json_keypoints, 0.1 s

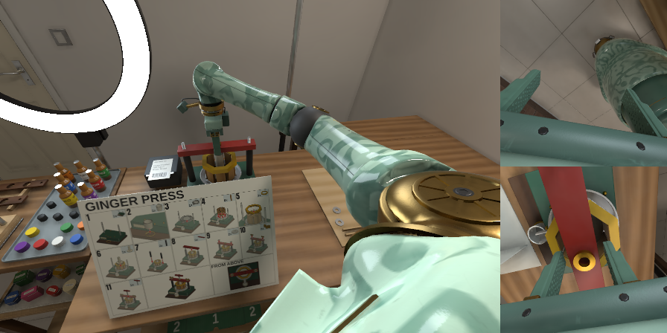R 572 -369 1032, 0 0 -100, 81 -58 0, 52. L 154 336 781, -1 0 -100, 0 -100 0, 110. Base. Head -45 41. Camera 111 -60 1423, 53 -53 -66, -71 -71 0
{"right": {"points": [571.4, -368.8, 1152.3, 542.5, -347.8, 1032.2, 600.9, -389.7, 1032.4]}, "left": {"points": [154.9, 336.9, 901.3, 154.2, 271.4, 781.6, 154.0, 401.4, 781.0]}, "base": [0.0, 0.0, 0.000], "head": [-0.787, 0.724]}

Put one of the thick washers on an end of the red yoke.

{"right": {"points": [570.8, -369.2, 1163.4, 541.6, -348.5, 1043.3, 599.8, -390.6, 1043.4]}, "left": {"points": [154.7, 336.9, 901.4, 154.0, 271.3, 781.7, 153.9, 401.3, 781.1]}, "base": [0.1, 0.0, 0.000]}
